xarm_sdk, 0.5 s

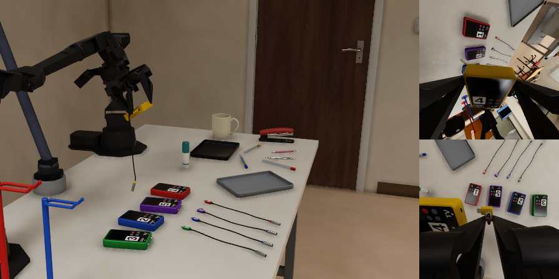R 281 -55 284, 31 8 -95, 16 -99 -3, 10. L 270 78 269, 53 -48 -70, 83 13 54, 65. Camera 744 -1435 611, -16 95 -27, 98 17 2
right.set_servo_cartesian([281.0, -54.7, 284.0, -178.1, -18.4, 8.6])
right.set_gripper_position(129)
left.set_servo_cartesian([270.5, 77.8, 268.8, 142.4, 27.6, 79.0])
left.set_gripper_position(833)

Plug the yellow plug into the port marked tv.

right.set_servo_cartesian([281.1, -54.3, 283.7, -178.1, -18.4, 8.6])
right.set_gripper_position(0)
left.set_servo_cartesian([270.5, 77.7, 268.8, 142.4, 27.5, 78.9])
left.set_gripper_position(759)
